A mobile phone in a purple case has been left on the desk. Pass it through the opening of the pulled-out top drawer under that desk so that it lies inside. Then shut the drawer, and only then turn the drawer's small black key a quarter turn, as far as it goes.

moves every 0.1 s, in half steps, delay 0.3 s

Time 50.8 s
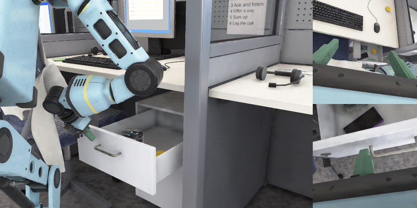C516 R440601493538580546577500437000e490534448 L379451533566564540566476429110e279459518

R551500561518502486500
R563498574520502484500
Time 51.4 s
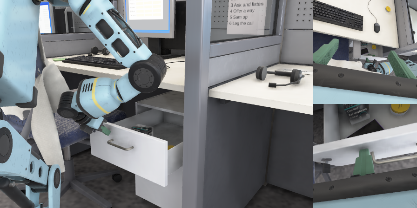C516 R452601508548567557577500436000e492533453 L379451533566564540566476429110e279459518

R569498582523500483500
R567498582520500484500
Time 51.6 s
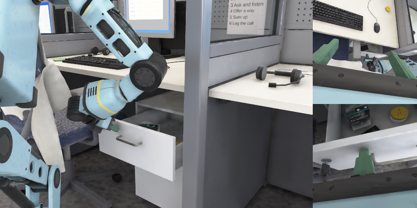C516 R462601519554555564577499436000e493532457 L379451533566564540566476429110e279459518

R567498582520500484500
R566498579520500484500
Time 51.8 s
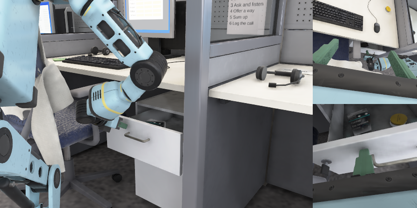C516 R467601526556548567577500436000e493532458 L379451533566564540566476429110e279459518

R564498577518502484500
R558498569515502487500
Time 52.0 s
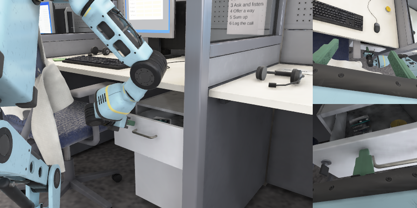C516 R475601535559540570577500436000e493532461 L379451533566564540566476429110e279459518

R551498561513500489500
R537498546508500492500
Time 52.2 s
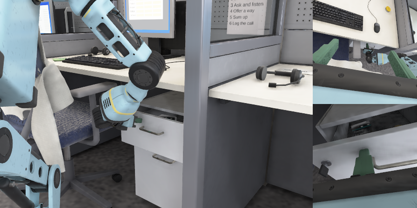C516 R482601544561530573577500436000e492533464 L379451533566564540566476429110e279459518

R524498530505500495500
R511500513502500499500
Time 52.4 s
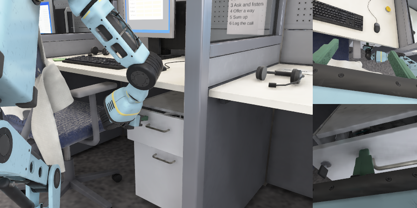C516 R488601551563523574576500435000e490534468 L379451534566564540566476429110e279459518

hold
hold
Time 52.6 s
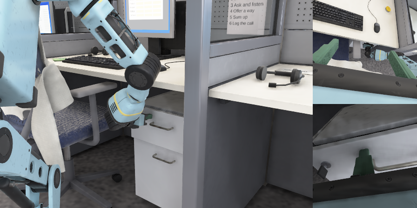C516 R492601556564518575576499435000e488535471 L379451534566564540566476429110e279459518

hold
hold
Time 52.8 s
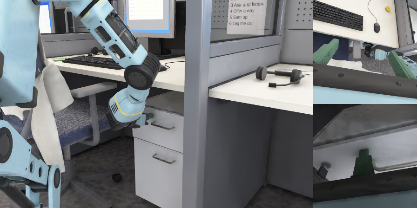C516 R493601557564518575576500435000e487535472 L379451534566564540566476429110e279459518

hold
R498502500
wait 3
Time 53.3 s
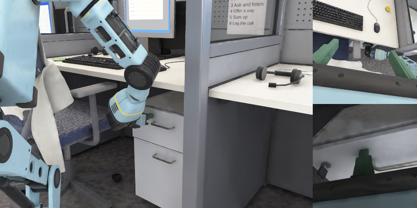C516 R492601556564518575576499435000e487535472 L379451534566564540566476429110e279459518

R502500500
R505500505
R508500508e502496511
R508500510
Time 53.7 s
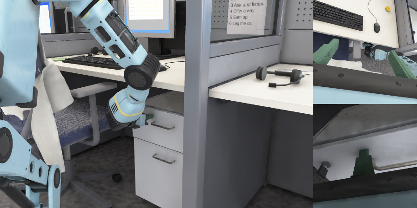C516 R492601556564518575576499435000e487535472 L379451534566564540566476429110e279459518

R508500508
R506500508
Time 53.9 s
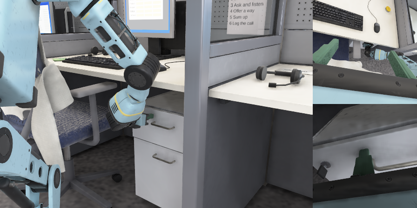C516 R493601557564518575576499435000e487535472 L379451533566564540566476429110e279459518

R508500510
R500500500
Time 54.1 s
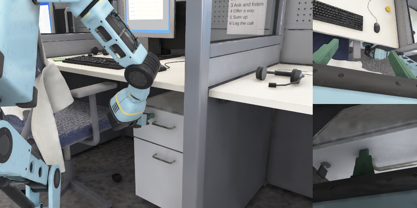C516 R494601558564518575576500435000e487534473 L379451534566564540566476429110e279459518

hold
hold
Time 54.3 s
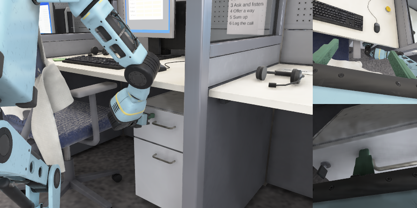C516 R494601558564518575576500435000e487534473 L378451533566564540566476429110e279459518

hold
hold
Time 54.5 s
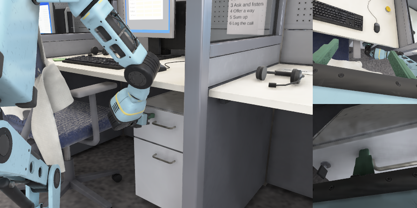C516 R494601558564518575576500435000e487534473 L379451533566564540566476429110e279459518

hold
R482502498502498499510
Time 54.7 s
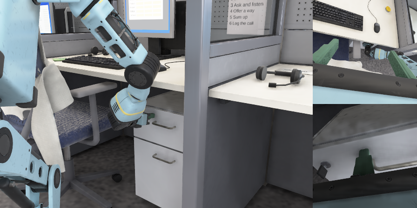C516 R494601558564518575576500435000e487534473 L379451534566564540566476429110e279459518

R459504499505496497519
R434508503510494494500
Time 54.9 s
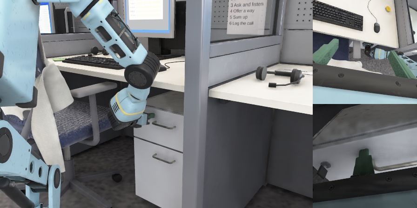C516 R494601558564518575576500435000e487534473 L379451534566564540566476429110e279459518

R418510509512492491516
R417508520512492491500
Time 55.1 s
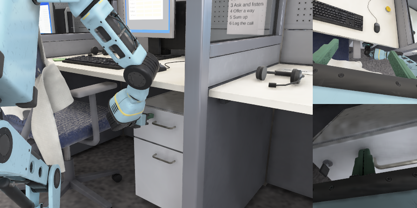C516 R491601558563517576577500436008e487535473 L379451534566564540566476429110e279459518

R429506531512492491505
R448506531510494492500
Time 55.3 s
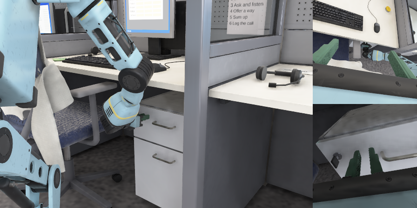C516 R483602559562512578578500438026e482538474 L379451533566564540566476429110e279459518

R468502523507496496500
R485500513
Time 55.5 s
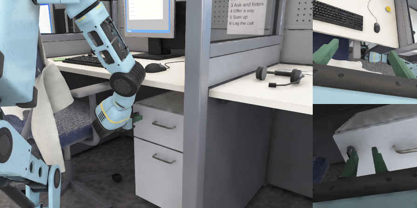C516 R473603562559504581581500441036e471543477 L379451533566564540566476429110e279459518

R495502503
R500502500500500500500
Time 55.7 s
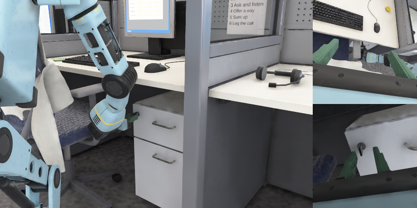C516 R470603564558501581581500442036e468544479 L379451534566564540566476429110e279459518

R500500500
hold
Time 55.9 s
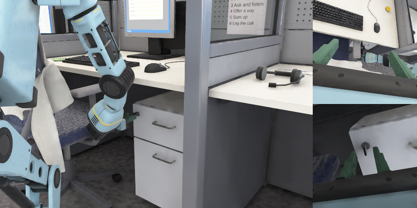C516 R468604565558500582582500442036e466544480 L379451534566564540566476429110e279459518

hold
R502500500
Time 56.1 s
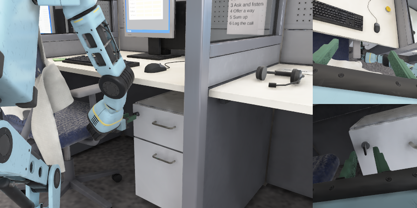C516 R468604565558500582582500442036e465544480 L379451534566564540566476429110e279459518

hold
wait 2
R508500510500504500495
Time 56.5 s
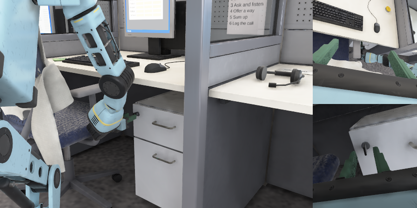C516 R468604565558500582582500442036e466544480 L379451534566564540566476429110e279459518

R514502518500506500489
R517502525500506500500
R519504525500508500497
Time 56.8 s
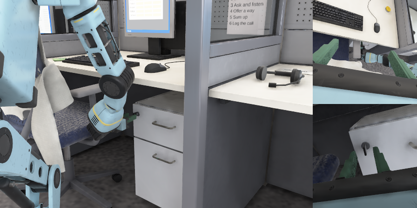C516 R468604565558500582582500442036e466544480 L379451534566564540566476429110e279459518

R516502520
R509502512500504500500
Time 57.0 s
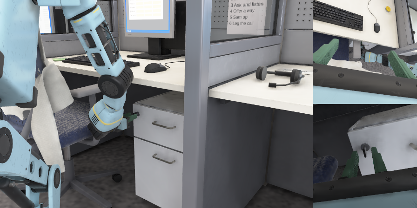C516 R471604568560500580580500440025e463544483 L379451534566564540566476429110e279459518

R504500507
hold
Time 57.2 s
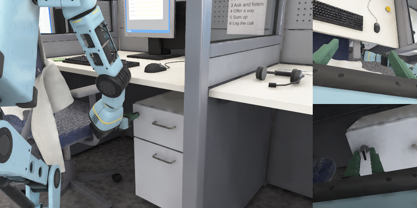C516 R473604571562500578578500438022e461544485 L379451534566564540566476429110e279459518

hold
R500500500500500500478
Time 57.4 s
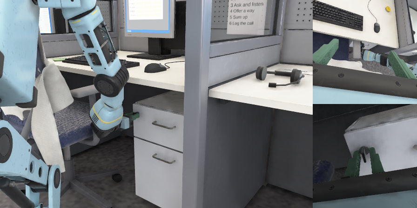C516 R473604572563500577577500437022e459544486 L379451533566564540566476429110e279459518

hold
hold
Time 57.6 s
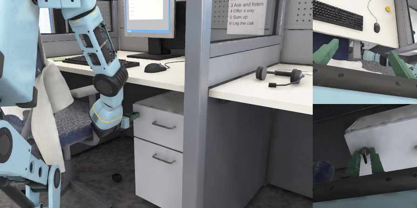C516 R473604572563500577577500437022e460544486 L379451534566564540566476429110e279459518

hold
hold
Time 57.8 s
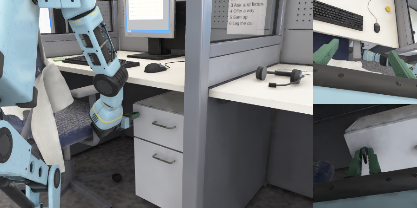C516 R473604572563500577577500437005e459544486 L379451534566564540566476429110e279459518

hold
R500500500508500510500
R500500500519500523500
R500500500532500538500
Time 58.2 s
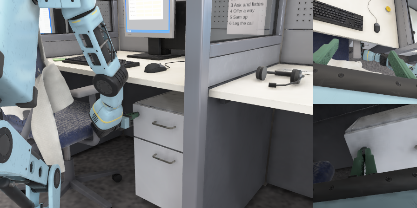C516 R473604572563500577577501437005e459544486 L379451534566564540566476429110e279459518

R500500500541500551500
R500500500549500561500
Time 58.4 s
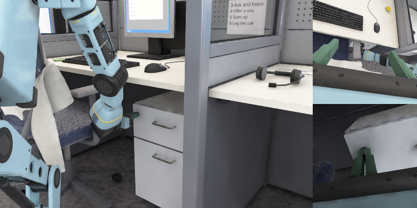C516 R473604572563500577577508437005e459544486 L379451534566564540566476429110e279459518

R500502500554500568500
R500502500556500569500
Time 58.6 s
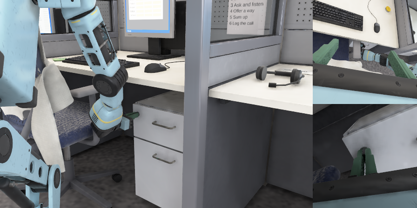C516 R473604572563500577575523439005e459544486 L379451533566564540566476429110e279459518

R500502500556500569500
R500502500552500566500
